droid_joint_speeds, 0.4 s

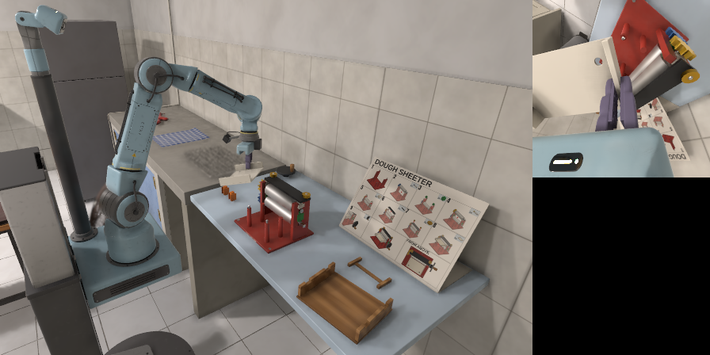R joints -16 17 -24 105 -21 75 19, 487 -50 261, -9 -11 -99, 74 66 -14, 5. Torso joints 516. Base. Camera -100 -1003 752, 51 74 -44, 82 -57 1

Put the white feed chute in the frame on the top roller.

[0.32, 0.19, 0.31, 0.19, 0.23, -0.31, -1.15, 1.00, 0.000, 0.000, 0.000, 0.000]
